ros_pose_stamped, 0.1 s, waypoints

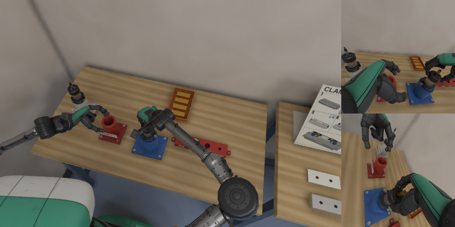R 518 -68 196, 1 1 -100, 66 75 1, 43, tips 12 17 124, 24 74 125, 6 74 125, -10 41 57, -21 40 52. L 481 104 223, 14 -70 -70, -98 -20 0, 62, tips 15 -9 124, 24 -85 125, 6 -85 125, -10 -40 66, -21 -40 60. Base. Camera 94 -269 1046, 51 12 -85, 25 -97 1
right_pose: {position: {x: 0.5185, y: -0.0677, z: 0.1963}, orientation: {x: 0.354, y: 0.935, z: 0.007, w: 0.001}}
right_gripper: {position: 0.0429}
right_thumb: {thumb_x: 0.0122, thumb_y: 0.0165, thumb_z: 0.1244}
right_index: {index_x: 0.0237, index_y: 0.0744, index_z: 0.1255}
right_middle: {middle_x: 0.0059, middle_y: 0.0744, middle_z: 0.1252}
right_ring: {ring_x: -0.0096, ring_y: 0.0412, ring_z: 0.0573}
right_little: {little_x: -0.0212, little_y: 0.0399, little_z: 0.0521}
left_pose: {position: {x: 0.4807, y: 0.1042, z: 0.2232}, orientation: {x: 0.714, y: -0.585, z: 0.297, w: 0.243}}
left_gripper: {position: 0.0615}
left_thumb: {thumb_x: 0.0149, thumb_y: -0.0086, thumb_z: 0.1244}
left_index: {index_x: 0.0236, index_y: -0.0852, index_z: 0.1254}
left_middle: {middle_x: 0.0060, middle_y: -0.0851, middle_z: 0.1253}
left_ring: {ring_x: -0.0101, ring_y: -0.0402, ring_z: 0.0659}
left_little: {little_x: -0.0210, little_y: -0.0395, little_z: 0.0596}
base: {forward: 0.0000, left: 0.0000, turn_left: 0.000}

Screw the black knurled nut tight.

right_pose: {position: {x: 0.5193, y: -0.0655, z: 0.1978}, orientation: {x: 0.663, y: 0.748, z: 0.006, w: -0.004}}
right_gripper: {position: 0.0291}
right_thumb: {thumb_x: 0.0170, thumb_y: 0.0334, thumb_z: 0.1213}
right_index: {index_x: 0.0227, index_y: 0.0662, index_z: 0.1240}
right_middle: {middle_x: 0.0060, middle_y: 0.0682, middle_z: 0.1235}
right_ring: {ring_x: -0.0106, ring_y: 0.0421, ring_z: 0.0566}
right_little: {little_x: -0.0212, little_y: 0.0406, little_z: 0.0510}
left_pose: {position: {x: 0.4807, y: 0.1049, z: 0.2235}, orientation: {x: 0.714, y: -0.586, z: 0.298, w: 0.243}}
left_gripper: {position: 0.0617}
left_index: {index_x: 0.0237, index_y: -0.0853, index_z: 0.1254}
left_middle: {middle_x: 0.0060, middle_y: -0.0849, middle_z: 0.1252}
left_ring: {ring_x: -0.0102, ring_y: -0.0402, ring_z: 0.0659}
left_little: {little_x: -0.0213, little_y: -0.0396, little_z: 0.0589}
base: {forward: -0.0005, left: -0.0002, turn_left: -0.001}
